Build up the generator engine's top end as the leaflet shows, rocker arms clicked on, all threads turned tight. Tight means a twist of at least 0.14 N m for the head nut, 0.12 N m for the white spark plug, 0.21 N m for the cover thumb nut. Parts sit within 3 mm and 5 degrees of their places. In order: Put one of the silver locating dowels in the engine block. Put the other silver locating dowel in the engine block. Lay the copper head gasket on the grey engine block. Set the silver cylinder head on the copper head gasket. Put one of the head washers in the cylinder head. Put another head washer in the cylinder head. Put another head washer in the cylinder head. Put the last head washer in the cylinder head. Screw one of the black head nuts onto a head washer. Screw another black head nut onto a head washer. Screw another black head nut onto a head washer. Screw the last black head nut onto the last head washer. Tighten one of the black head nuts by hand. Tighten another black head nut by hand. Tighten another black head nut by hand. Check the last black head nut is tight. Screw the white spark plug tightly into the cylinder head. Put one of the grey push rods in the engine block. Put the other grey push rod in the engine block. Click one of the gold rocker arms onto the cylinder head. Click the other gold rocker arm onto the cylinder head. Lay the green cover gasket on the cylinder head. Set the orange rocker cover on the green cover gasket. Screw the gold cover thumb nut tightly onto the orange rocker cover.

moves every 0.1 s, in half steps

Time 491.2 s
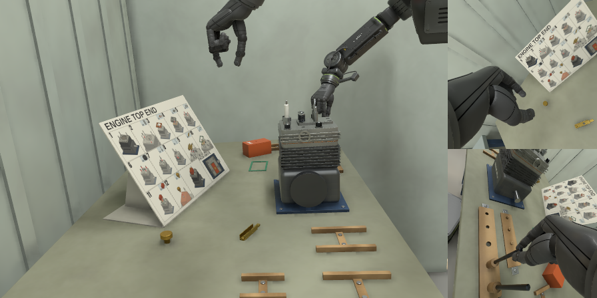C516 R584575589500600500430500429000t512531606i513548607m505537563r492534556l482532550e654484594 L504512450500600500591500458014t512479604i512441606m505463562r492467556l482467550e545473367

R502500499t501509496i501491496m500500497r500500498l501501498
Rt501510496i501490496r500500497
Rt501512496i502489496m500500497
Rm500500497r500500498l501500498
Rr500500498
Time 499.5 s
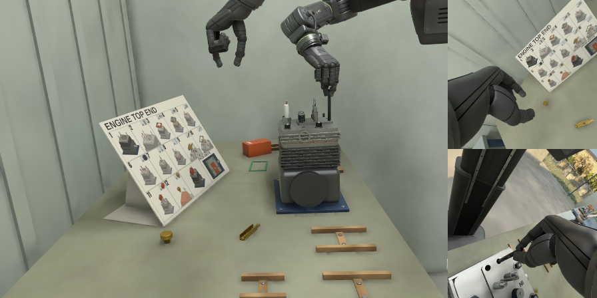C516 R565540500503600496543496410000t512532605i514547606m506537555r492533550l483532545e595485580 L504512450500600500591500458014t512479604i512441606m505463562r492467556l482467550e545473367

R504562501
R504564501
R502552501
R504540499
R502524499
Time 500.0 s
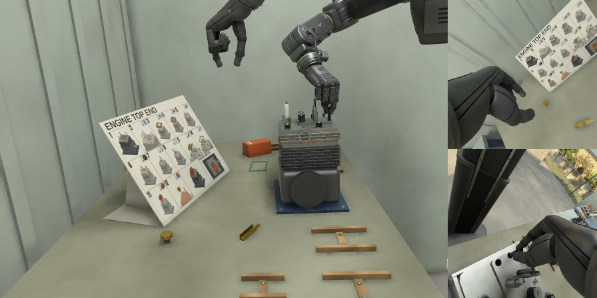C516 R565551500503600496543495410000t512532605i514547606m506537555r492533550l483532545e595491578 L504512450500600500591500458014t512479604i512441606m505463562r492467556l482467550e545473367

hold
hold
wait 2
Rt501506498i501494498
Rt500499500i500499500
Ri500501500
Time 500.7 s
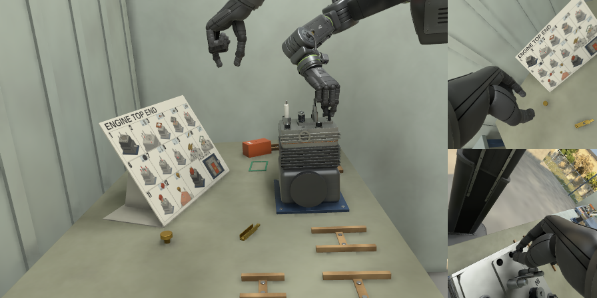C516 R565552499503600496543496410000t511530605i514548606m506537555r492533550l483532545e595491578 L504512450500600500591500458014t512479604i512441606m505463562r492467556l482467550e545473367

Rt500499500i500502500
Rt500498500i500502500
Rt500497500i499503500
Rt501495500i499505500m500500502r500500502l500500501
Rr500500503l500500503
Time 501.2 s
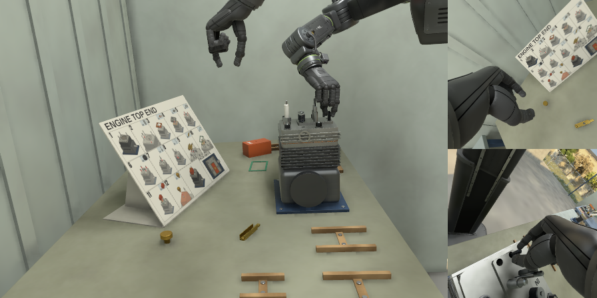C516 R565552499503600496543496410006t512526605i513552606m506537556r492533551l483532546e595491578 L504512450500600500591500458014t512479604i512441606m505463562r492467556l482467550e545473367

Rm500498504l500500502
Ri500501500m500498504
Rm500499503r500500502l500500501
Rm500500502
Rl500500501
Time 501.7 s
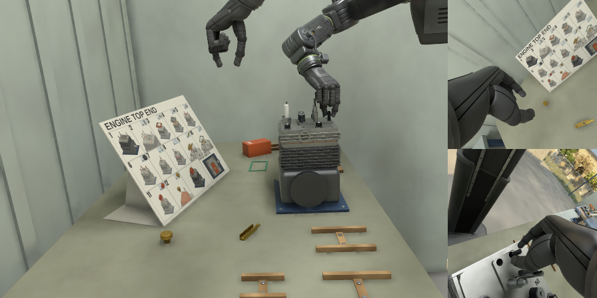C516 R565552499503600496543496410007t512525605i513554606m506535560r492533554l483532548e595491578 L504512450500600500591500458014t512479604i512441606m505463562r492467556l482467550e545473367

Rm500501501r499500501l500500501
hold
Rm500501501r500501501l500500501
hold
Rm500501501
hold
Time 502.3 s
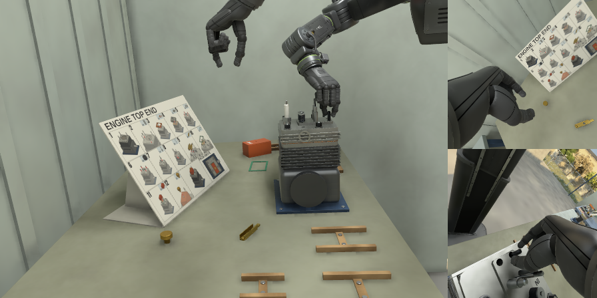C516 R565552499503600496543496410008t512525605i513554606m506537562r492534555l482532550e595491578 L504512450500600500591500458014t512479604i512441606m505463562r492467556l482467550e545473367

hold
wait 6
R504484501
R503466503
R503448505
R505442512500502500500
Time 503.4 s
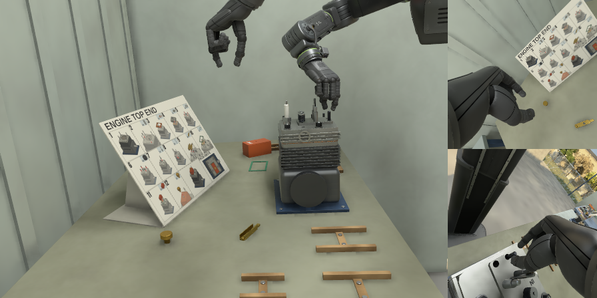C516 R565547500502600496542496410008t512525605i513554606m506537562r492534555l482532550e595489579 L504512450500600500591500458014t512479604i512441606m505463562r492467556l482467550e545473367

R509454534500510500500
R516472561500520500500
R523486596500534500500
R530494623502542501500
R535498643502550501500
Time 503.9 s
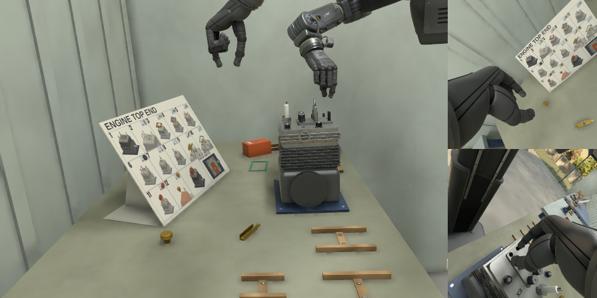C516 R568542516501600496525496403008t512525605i513554606m506537562r492534555l482532550e609485588 L504512450500600500591500458014t512479604i512441606m505463562r492467556l482467550e545473367

R537500651502552499500e652470551
R536500653502554499500
R536500655502554499500
R536500655502554501500
R536500655504554501500
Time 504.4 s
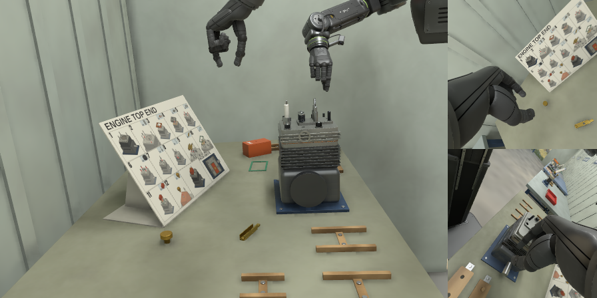C516 R575542547500600497488497401008t512525605i513554606m506537562r492534555l482532550e639480596 L504512450500600500591500458014t512479604i512441606m505463562r492467556l482467550e545472367

R536504655504552499500
R536512655504552499500
R533532648502552499500
R533554642502550499500
R531574635502546499500
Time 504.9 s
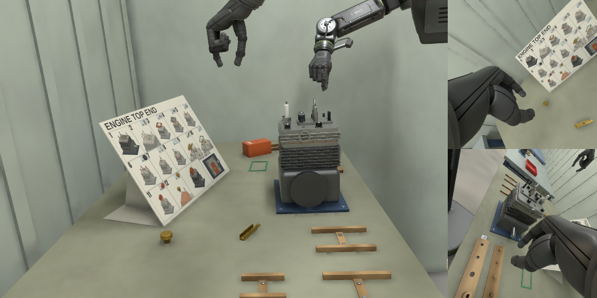C516 R581547577500600498454498411008t512525605i513554606m506537562r492534555l482532550e657477594 L504512450500600500591500458014t512479604i512441606m505463562r492467556l482467550e545472367

R529586628504544499500
R527586620504542499500
R524582606504538499500
R521566583502528499500
R515548558502520499500
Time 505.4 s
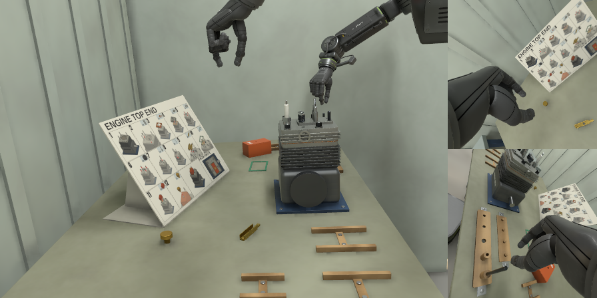C516 R585563599500600499433499426008t512525605i513554606m506537562r492534555l482532550e657480594 L504512451500600500591500458014t512479604i512441606m505463562r492467556l482467550e545472367

R507528533502512501500
hold
hold
hold
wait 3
R499498496
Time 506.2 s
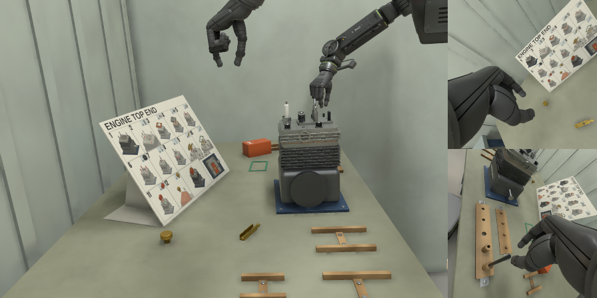C516 R586566602500600499430499429008t512525605i513554606m506537562r492534555l482532550e656482594 L504512451500600500591500458014t512479604i512441606m505463562r492467556l482467550e545472367

hold
hold
hold
hold
R502512499
R502524501
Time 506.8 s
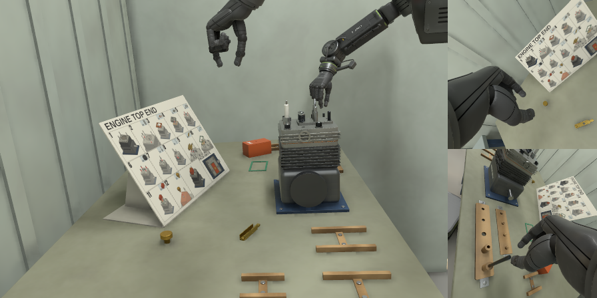C516 R586566601500600499430499429008t512525605i513554606m506537562r492534555l482532550e656482594 L504512450500600500591500458014t512479604i512441606m505463562r492467556l482467550e545472367

R502538501502500499500
R499544502
R500542500
R502534501e477512502
R502522499
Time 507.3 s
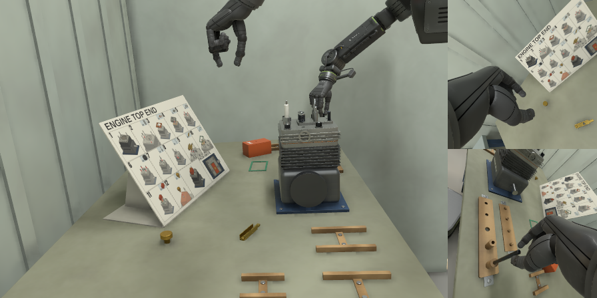C516 R585574602500600500430500429008t512525605i513554606m506537562r492534555l482532550e652485594 L504512451500600500591500458014t512479604i512441606m505463562r492467556l482467550e545472367

hold
hold
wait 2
Rt501506500i501493500
hold
Rt500506500i500492500
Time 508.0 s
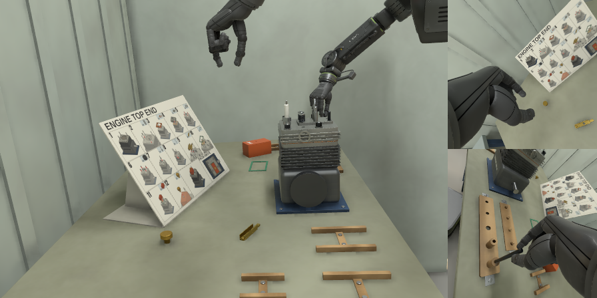C516 R586575602500600500430501429004t513527605i513551606m506537562r492534555l482532550e651485594 L504512450500600500591500458014t512479604i512441606m505463562r492467556l482467550e545472367

Rt500506500i501492499
Rt500502499i501496499
Rt501507497i502492497m500500499l500501500
R501500498t501511496i501490496m500500497r500500497l500500498
Rt502513496i501492497l501500498
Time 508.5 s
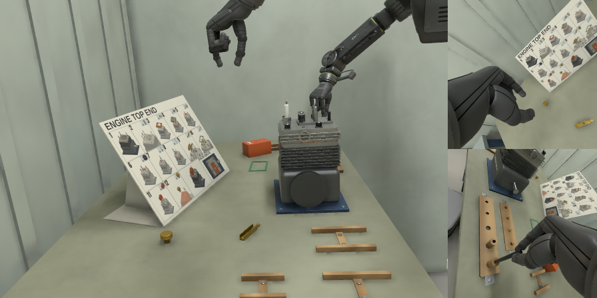C516 R586575602500600500430501429000t512528605i514544606m506537561r492534555l482533549e651485594 L504512450500600500591500458014t512479604i512441606m505463562r492467556l482467550e545472367

Rt502512496i501494497m500500497l501500498
Rm500500497r499500498l501500498
Ri501495497r499500498l500500498
hold
Ri500495497m500500497r500500498l500500498
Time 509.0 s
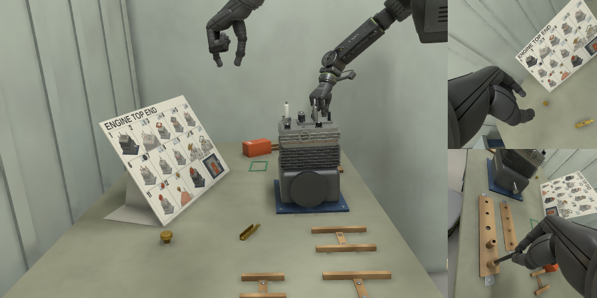C516 R586575602500600500430501429000t512528605i514544606m506537557r491534551l482533546e651485594 L504512450500600500591500458014t512479604i512441606m505463562r492467556l482467550e545472367

hold
hold
Rt502509497i501496498r500501498l501499501
hold
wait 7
R502482499
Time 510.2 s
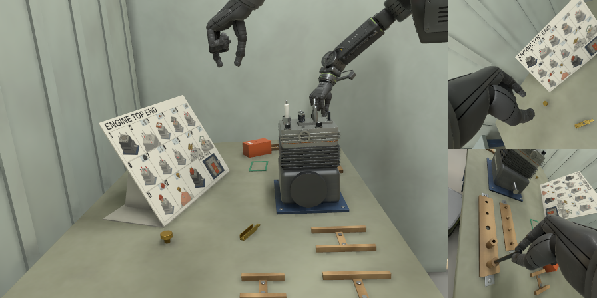C516 R586575602500600500430501429000t513528605i514544606m506537554r492535548l483532546e651485594 L504512450500600500591500458014t512479604i512441606m505463562r492467556l482467550e545472367

R501462498
R501432496
R501408490500496500500
R496388470500488500500
R491378450498480499500
